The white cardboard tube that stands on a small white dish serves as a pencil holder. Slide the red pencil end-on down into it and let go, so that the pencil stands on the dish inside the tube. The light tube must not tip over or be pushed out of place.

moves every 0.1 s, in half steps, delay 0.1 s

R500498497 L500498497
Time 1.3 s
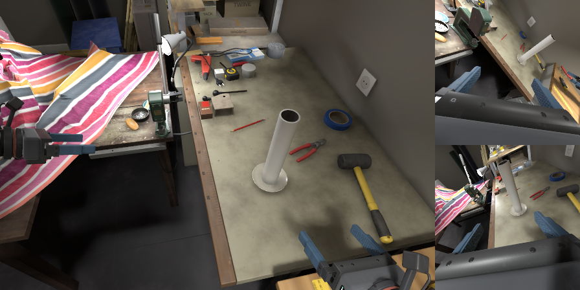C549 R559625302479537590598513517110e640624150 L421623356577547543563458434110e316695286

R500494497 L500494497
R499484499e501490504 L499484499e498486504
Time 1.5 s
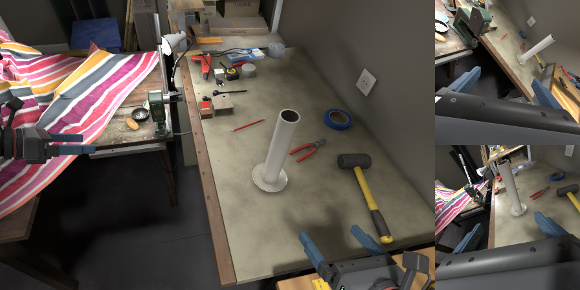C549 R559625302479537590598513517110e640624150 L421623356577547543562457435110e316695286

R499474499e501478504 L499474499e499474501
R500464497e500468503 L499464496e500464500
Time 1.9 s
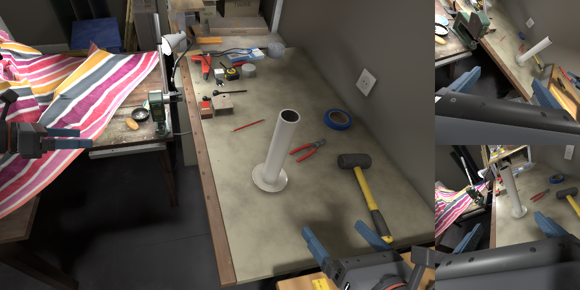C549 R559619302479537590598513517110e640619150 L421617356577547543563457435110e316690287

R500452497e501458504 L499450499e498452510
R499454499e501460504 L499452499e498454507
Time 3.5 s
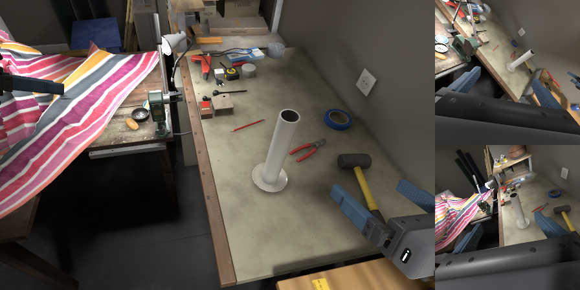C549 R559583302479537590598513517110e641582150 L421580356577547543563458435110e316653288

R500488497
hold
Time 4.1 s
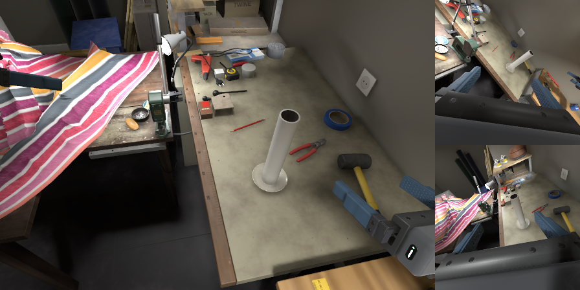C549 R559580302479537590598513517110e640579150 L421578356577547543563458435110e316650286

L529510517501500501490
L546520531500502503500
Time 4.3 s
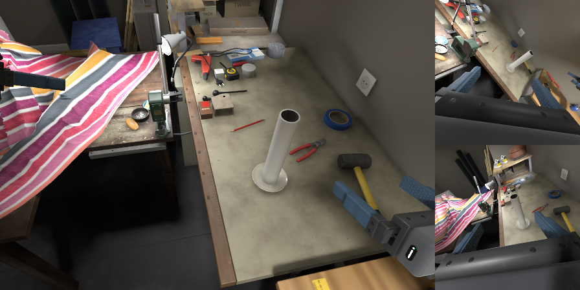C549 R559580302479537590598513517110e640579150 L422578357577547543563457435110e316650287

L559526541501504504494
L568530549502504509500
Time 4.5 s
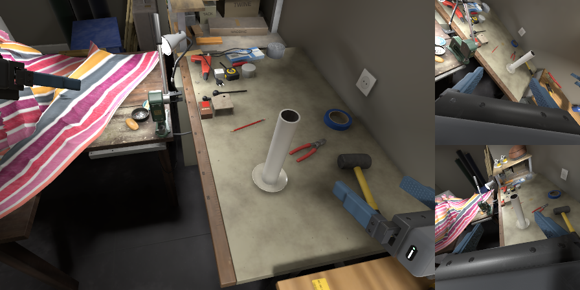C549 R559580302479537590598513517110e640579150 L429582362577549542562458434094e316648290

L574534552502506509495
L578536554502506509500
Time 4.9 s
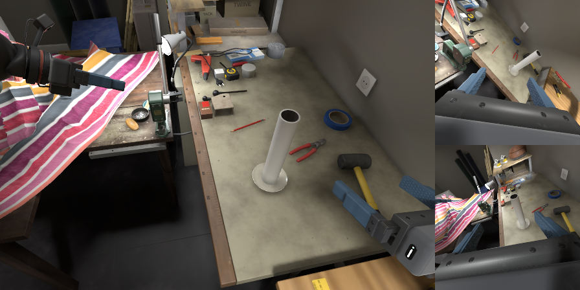C549 R559580302479537590598513517110e640579150 L446590374575554539562464431084e317639303

L575536554504506510495
L578538554504506510500
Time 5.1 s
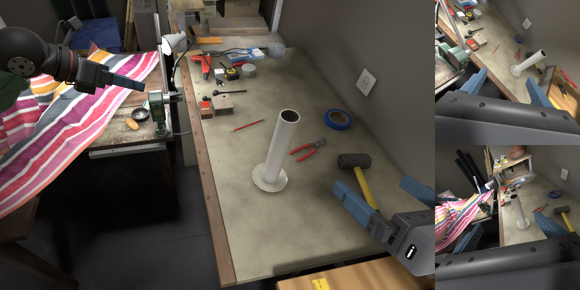C549 R559580302479537590598513517110e640579150 L454595380573557538562467429079e318634312

L578538554502506509495e568500570
L578538554502506509500e581516564
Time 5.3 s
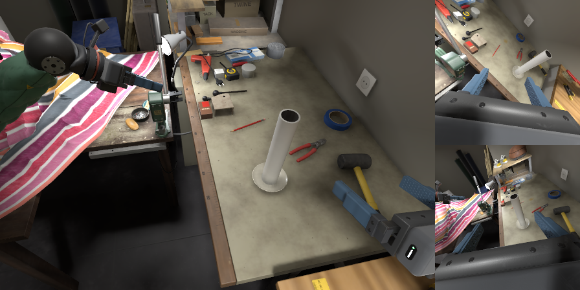C549 R559580302479537590598513517110e640579149 L463600387572559537562471427074e323631319

L575538554502506509495e586520557
L575540554501506510500e589522552
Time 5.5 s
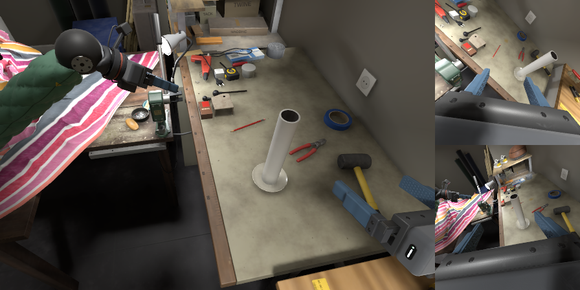C549 R559580302479537590598513517110e640579150 L472604393570561536561473426069e331632326

L576542552502506511495e595524549
L576542552504506510500
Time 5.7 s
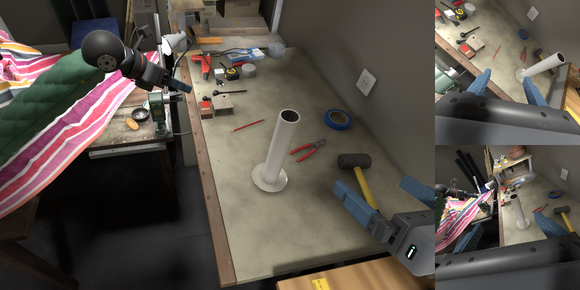C549 R559580302479537590598513517110e640578149 L480610399569564534560476424064e340634331

L575542551502506509495
L575546551502506509500
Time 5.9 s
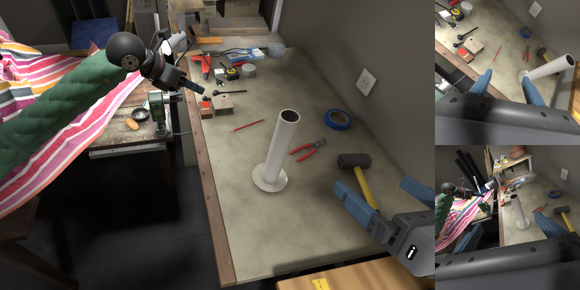C549 R559580302479537590598513517110e640578149 L489615405567566533559479422059e349636336

L574546552502506509494
L572548554502506511500
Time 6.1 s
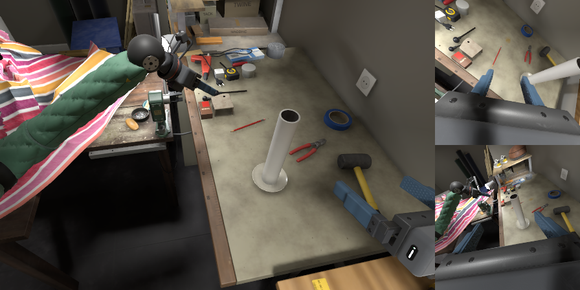C549 R559580302479537590598513517110e640578149 L495619409566568532558481421059e358637339

L571550552502506511495
L572552551502506509500
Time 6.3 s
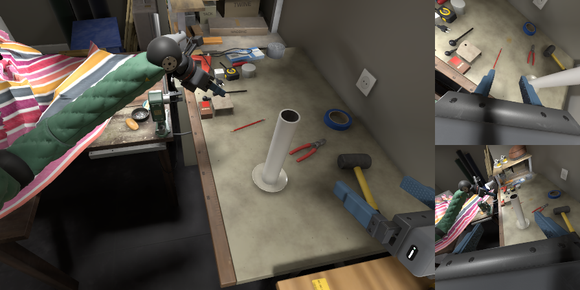C549 R559580302479537590598513517110e640578149 L505626417563571531557485419048e367638343

L571552549502506509495
L569556551502506511500
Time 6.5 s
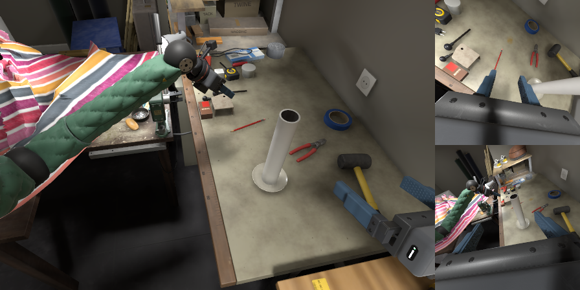C549 R559580302479537590598513517110e640578149 L513633423561573529555487418043e376638345

L568558549502506511495
L565560546504508510500e596500514
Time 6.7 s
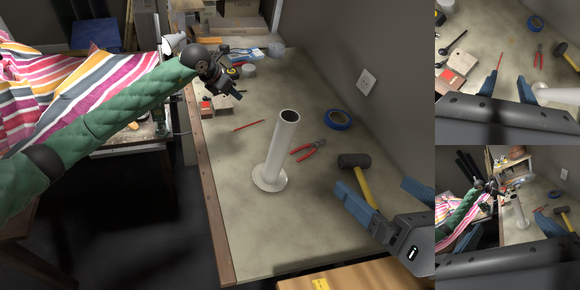C549 R559580302479537590598513517110e640578149 L519638427559575529554489417043e385638348

L563564546504508510495e597498512
L560568543502506511500e596494511
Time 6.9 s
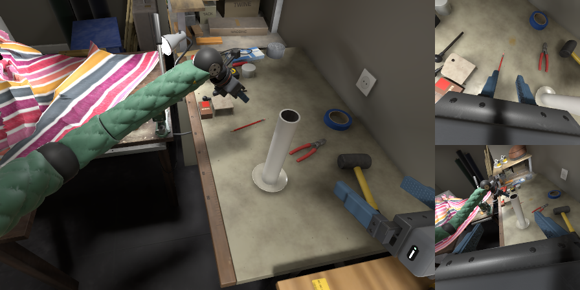C549 R559580302479537590598513517110e640578149 L526645432557578527552492415038e394638349

L556570541504506513500
L554578540504506513500
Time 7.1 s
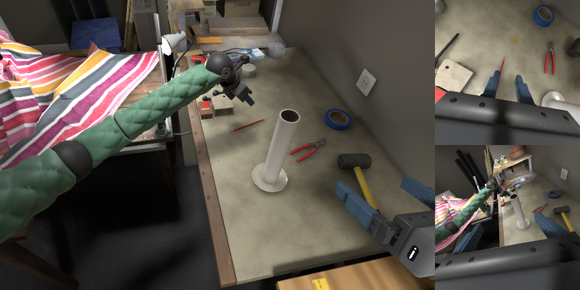C549 R559580302479537590598513517110e640578149 L533653437554580526550495414033e403637350

L548578535502506509500
L539572529501504504500
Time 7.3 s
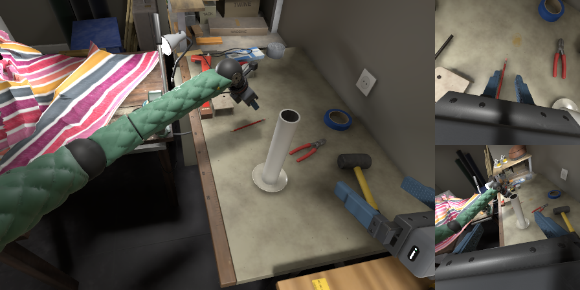C549 R559580302479537590598513517110e640578149 L539662442551582526548498412033e412636351

L529562520
L516546512
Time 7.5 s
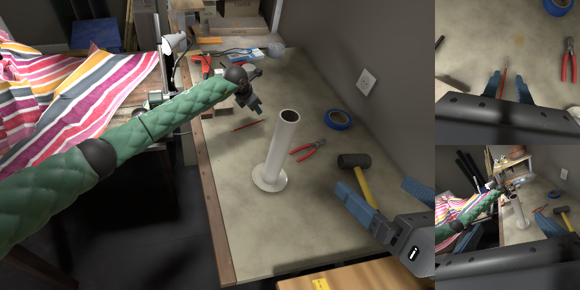C549 R559580302479537590598513517110e640578149 L545672446549583525546500411033e419635351

L509534508
L504518504
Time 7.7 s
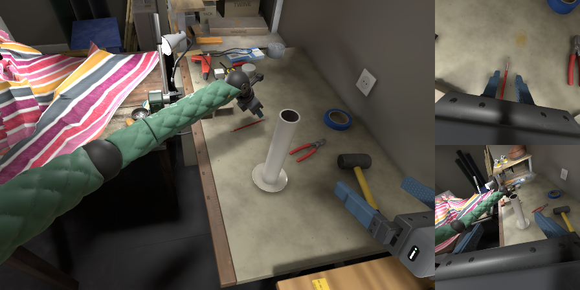C549 R559580302479537590598513517110e640578149 L547677447549583525546500411033e422636350

L503508500
hold
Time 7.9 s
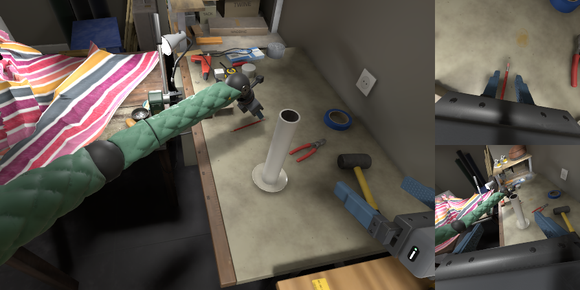C549 R559580302479537590598513517110e640578149 L547679448549583525546500411033e424636350

L499498499
hold
hold
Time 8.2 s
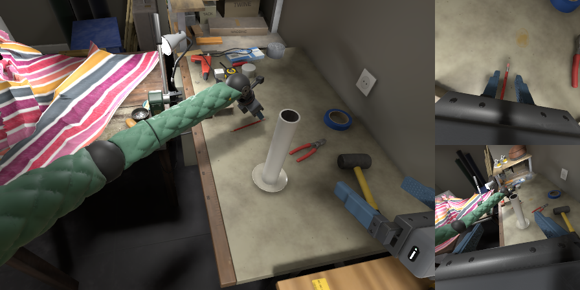C549 R559580302479537590598513517110e640578149 L548680448549583526546500411033e424636350

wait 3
L496494498
L495494497
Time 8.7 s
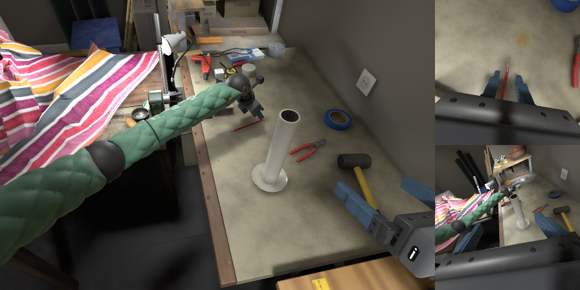C549 R559580302479537590598513517110e640578149 L548680448549583526546500411033e424636350

hold
hold
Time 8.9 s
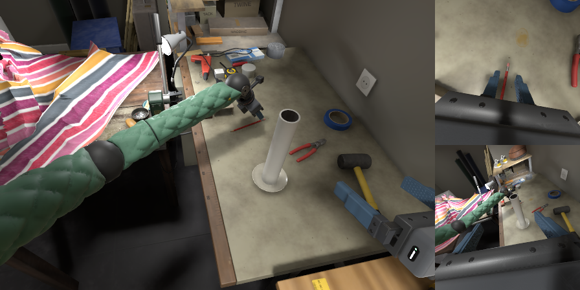C549 R559580302479537590598513517110e640578149 L547679447549583526546500411033e424636350

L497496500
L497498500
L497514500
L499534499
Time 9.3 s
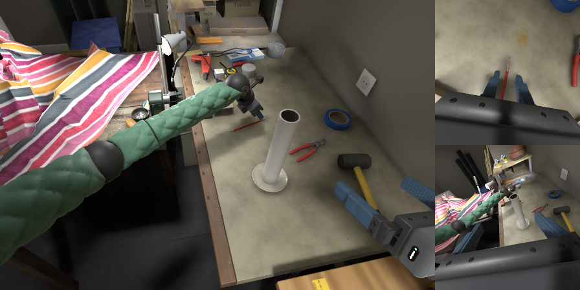C549 R559580302479537590598513517110e640578149 L547679448549583526547500411033e424636350

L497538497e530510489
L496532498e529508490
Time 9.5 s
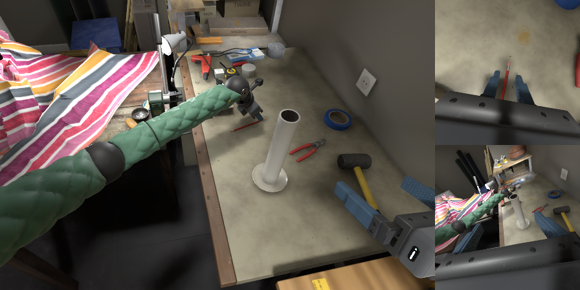C549 R559580302479537590598513517110e640578149 L547683447549583525546500411033e425637349

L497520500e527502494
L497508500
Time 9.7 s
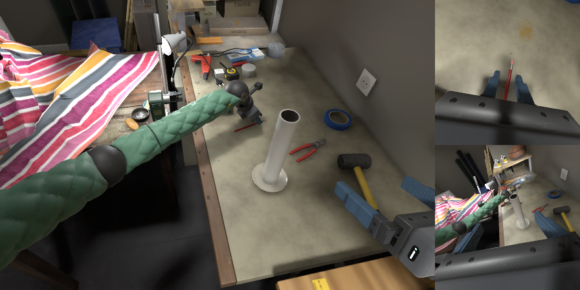C549 R559580302479537590598513517110e640578149 L547687447549583525546500411033e426639348

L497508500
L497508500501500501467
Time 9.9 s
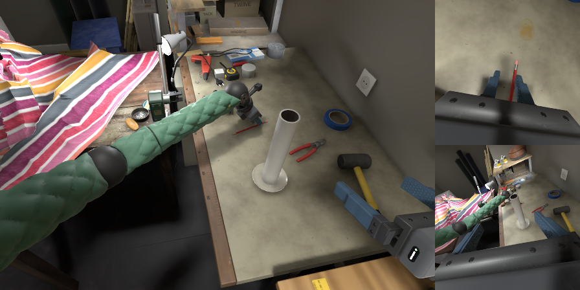C549 R559580301479537590598513517110e640578149 L547688447550583526546499411033e426639348

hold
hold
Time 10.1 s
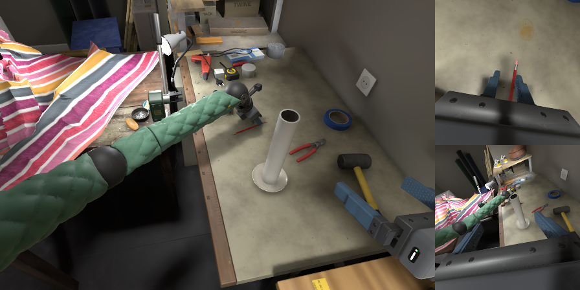C549 R559580301479537590598513517110e640578149 L547688447550583526546499411033e426639348

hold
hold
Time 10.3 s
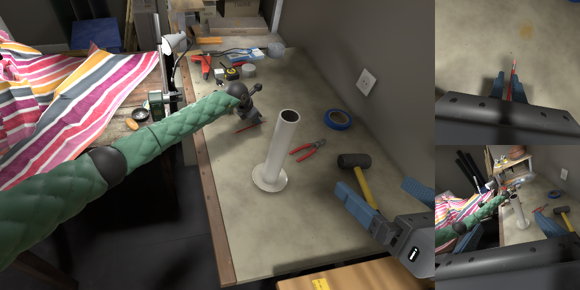C549 R559580301479537590598513517110e640578149 L547688447550583526546500411005e426639348

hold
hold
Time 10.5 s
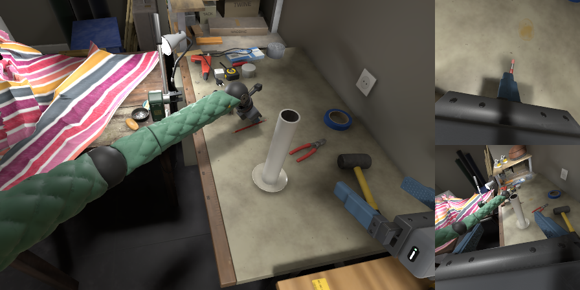C549 R559580301479537590598513517110e640578149 L547688447550583526546500411000e426639348

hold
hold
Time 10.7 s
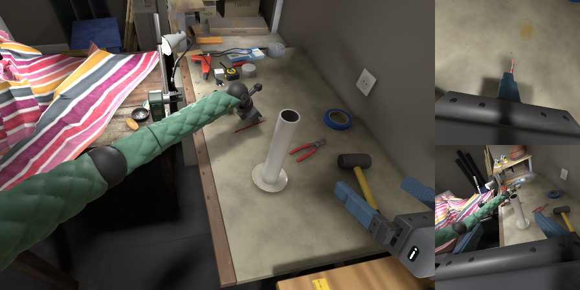C549 R559580302479537590598513517110e640578149 L547688447550583526546500411000e426639348

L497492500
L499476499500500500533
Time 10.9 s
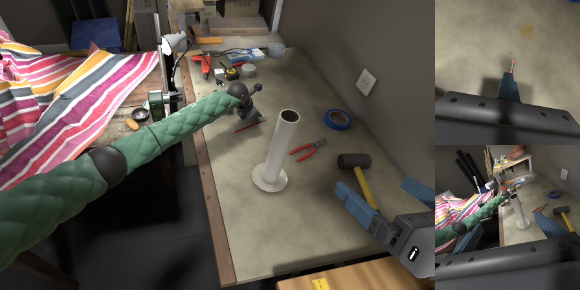C549 R559580301479537590598513517110e640578149 L547688447550583526546500411000e426639348

L499464496500500500500
L500466492
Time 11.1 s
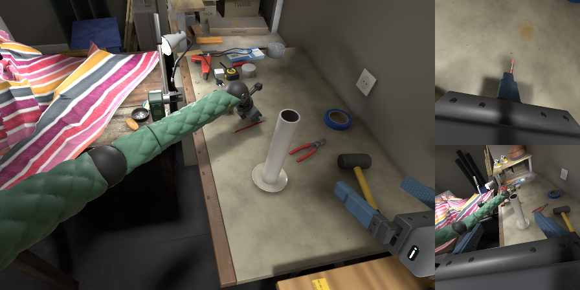C549 R559580302479537590598513517110e640578149 L548686447549583526546500411000e425639348

L500476492
L499488493
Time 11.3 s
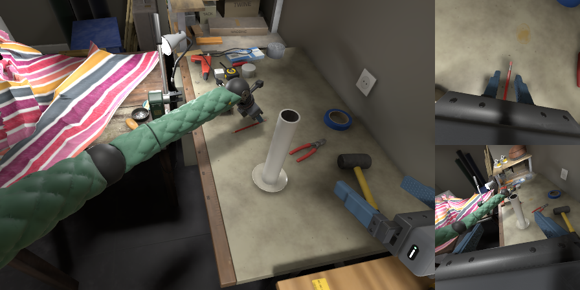C549 R559580302479537590598513517110e640578149 L548683447549583526546500411033e424638349

hold
L499498499
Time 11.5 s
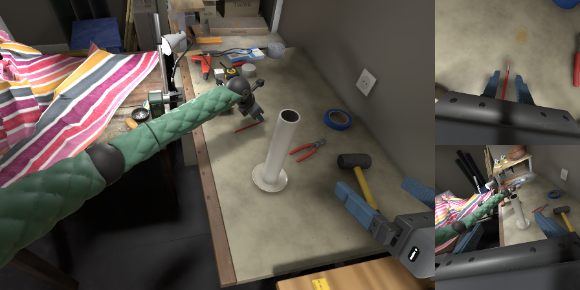C549 R559580301479537590598513517110e640578149 L548682446549583526546500411033e424638349

hold
hold
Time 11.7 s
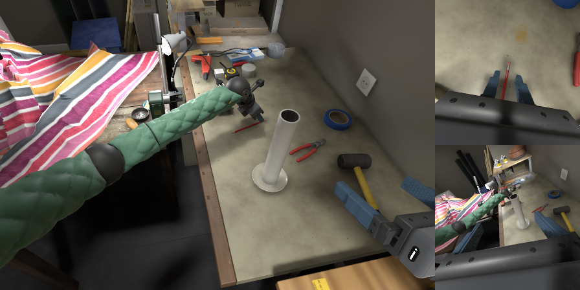C549 R559580302479537590598513517110e640578149 L548682446549583526546500411033e424638349

hold
L497512500
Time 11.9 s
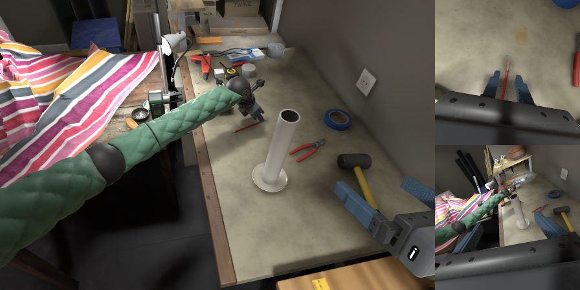C549 R559580302479537590598513517110e640578149 L548682446549583526546500411033e424638349

L499528499500498500500
L500532497
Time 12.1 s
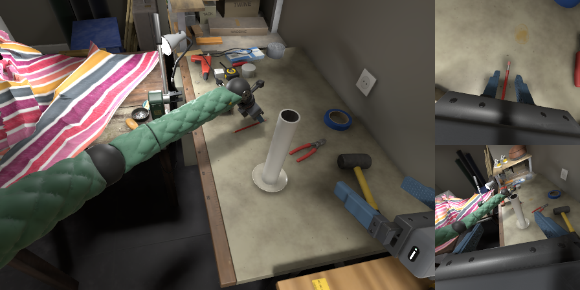C549 R559580301479537590598513517110e640578149 L548684446549583526547500411033e424638349

L500524500
L497514500
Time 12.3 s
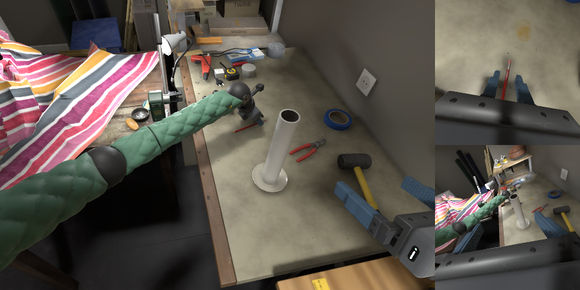C549 R559580302479537590598513517110e640578149 L549687446549583526547500412033e425639348

L497506497
hold
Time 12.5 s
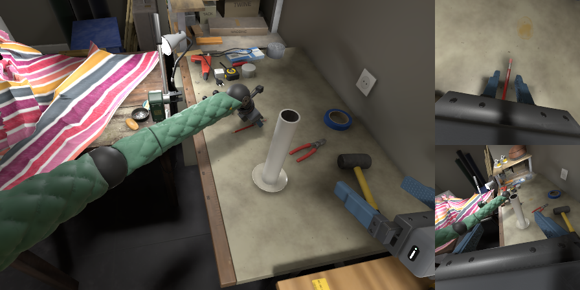C549 R559580302479537590598513517110e640578149 L548689446549583526547500412033e426639347

hold
hold
hold
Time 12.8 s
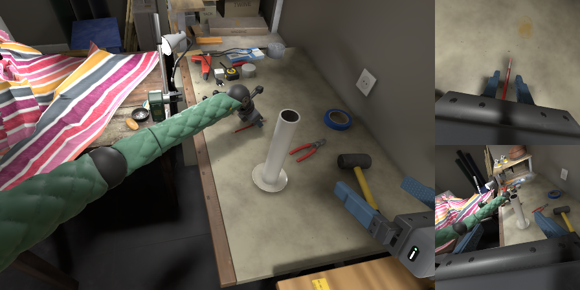C549 R559580302479537590598513517110e640578149 L548689446549583526547500412033e426640347

hold
L499498499500500500495
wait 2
